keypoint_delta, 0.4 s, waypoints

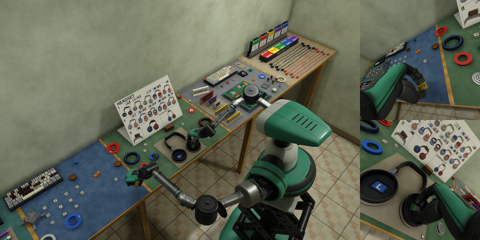R 78 1397 1232, 0 100 2, -67 -2 74, 18, tips 14 26 125, 24 59 126, 7 60 125, -10 42 60, -22 40 55. L -232 1328 896, 0 100 1, 92 0 -38, 19, tips 14 -29 124, 24 -63 126, 6 -63 125, -10 -41 61, -21 -40 55. Base. Camera 1426, 0 70 72, 100 0 0

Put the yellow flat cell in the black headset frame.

R509469508505499495494499507t501500500i500508500m499507500r500500504l500500503 L500500500486500506514500494t500495499i500503499m500502499r500500500l500500500
